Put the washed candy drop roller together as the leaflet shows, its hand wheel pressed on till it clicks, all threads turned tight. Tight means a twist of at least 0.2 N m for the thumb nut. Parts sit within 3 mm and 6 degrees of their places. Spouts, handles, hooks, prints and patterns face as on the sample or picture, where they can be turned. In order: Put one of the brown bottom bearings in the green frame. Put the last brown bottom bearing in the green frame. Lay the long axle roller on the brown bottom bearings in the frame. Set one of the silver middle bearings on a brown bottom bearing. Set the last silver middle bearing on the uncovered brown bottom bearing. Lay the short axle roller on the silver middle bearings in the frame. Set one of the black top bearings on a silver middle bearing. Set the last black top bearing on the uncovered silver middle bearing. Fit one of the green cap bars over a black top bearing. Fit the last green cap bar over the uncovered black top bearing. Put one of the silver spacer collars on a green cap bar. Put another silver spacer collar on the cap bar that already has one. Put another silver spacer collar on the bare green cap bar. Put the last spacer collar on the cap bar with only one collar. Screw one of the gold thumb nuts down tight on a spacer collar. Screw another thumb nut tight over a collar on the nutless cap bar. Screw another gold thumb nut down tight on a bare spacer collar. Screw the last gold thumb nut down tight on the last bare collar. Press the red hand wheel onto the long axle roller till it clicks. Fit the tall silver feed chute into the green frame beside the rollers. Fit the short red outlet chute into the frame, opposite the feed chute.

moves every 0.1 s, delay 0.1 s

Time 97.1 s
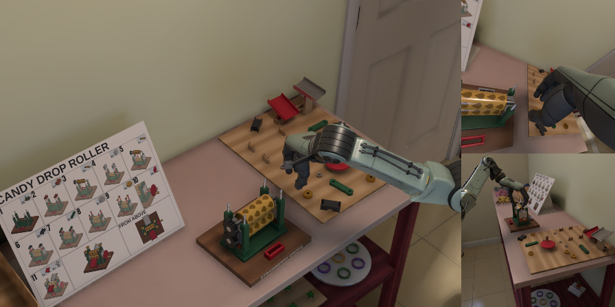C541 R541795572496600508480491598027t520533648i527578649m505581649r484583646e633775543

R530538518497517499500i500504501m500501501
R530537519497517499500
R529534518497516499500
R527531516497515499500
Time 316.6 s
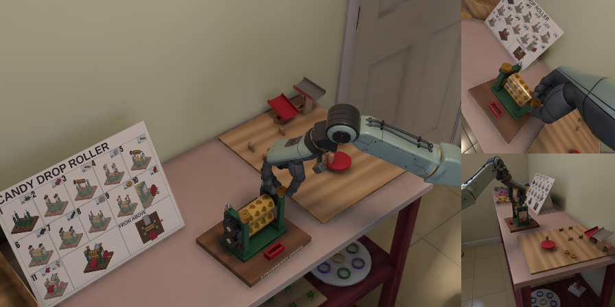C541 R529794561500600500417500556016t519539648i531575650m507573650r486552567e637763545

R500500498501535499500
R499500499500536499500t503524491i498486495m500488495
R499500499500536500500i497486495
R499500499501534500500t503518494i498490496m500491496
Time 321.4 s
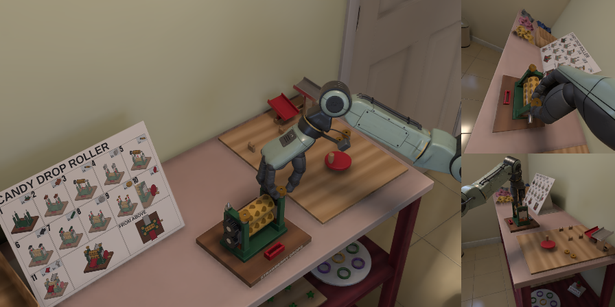C541 R528794562500600499401500485016t519538648i531574650m508574650r486551567e638763552

R501500499501533500500t502520493
R501500499501532500500i498490497m499488495
R501500499501532499500
R501500499501532499500t503521493i498489497
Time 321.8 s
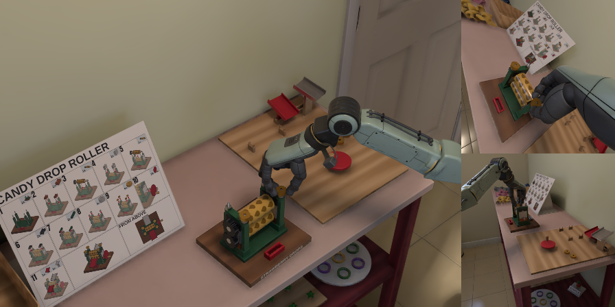C541 R528794561500600499406500535017t519538648i531574650m508574650r486551567e639764547

R501500499501534499500
R501500499501535499500
R501500499501535499500
R500500499500535499500
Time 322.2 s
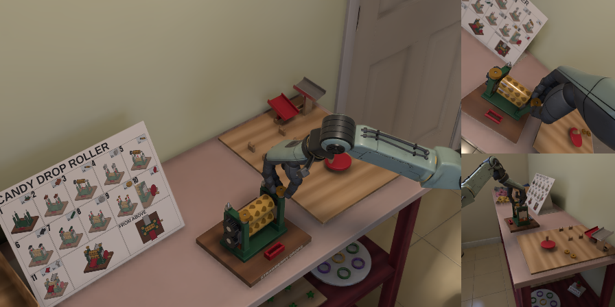C541 R528794561500600500437500577017t520538648i531575650m508574650r486551567e632762543

R500500499500535499500
R500500499501533499500t501515495i499492497m500491496
R500500499501526499500t500504499i500498499m500497499
R500500499500516499500t500499500i500501500m500501500
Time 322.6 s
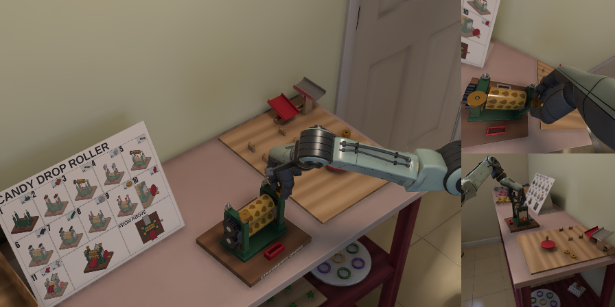C541 R528794561500600501483499598017t520538648i531574650m508574650r486551567e620756540

R501499499499501499500
R501500499500487499500t501500500i499501500
R501500500500476500500t501499500i500501500m500500499
R501500500499468500500t500497500i500503500m500503500
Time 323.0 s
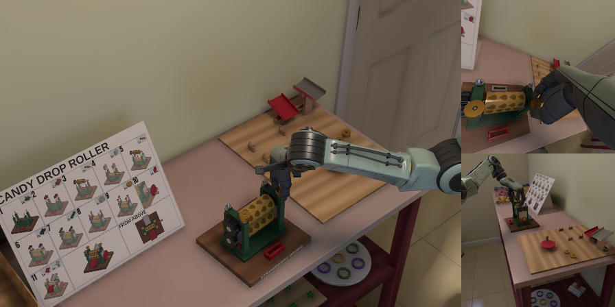C541 R528794561501600501477500597021t520537648i531577650m508576650r486551567e624758541

R501500500500465500500t500496500m500503500
R500500500500464501500t500498500i499502500
R500500501499465501500t500501500i499500500
R501500501500465500500t500501500r500498504
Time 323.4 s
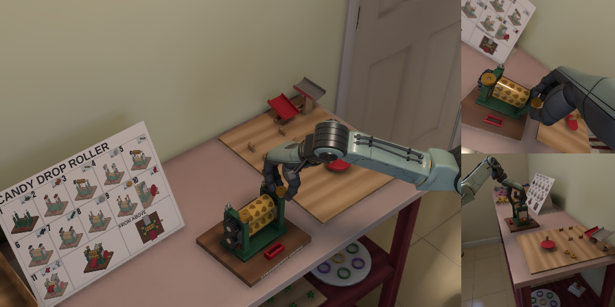C541 R529794561501600500430500572027t520533648i531580650m508579650r486551567e636763545

R500500501500466501500
R500500501499467501500
R500500501499467500500r500500503
R500500501499468500500t499499501r500499505
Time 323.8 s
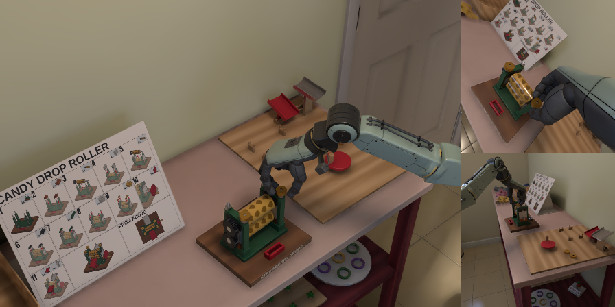C541 R529795561501600501404500527026t520534648i530579650m508579650r486549571e640764549

R500500501499468500500r500499505
R500500501499467500500t500499500
R500500501500466500500r500500503
R499499501500465500500
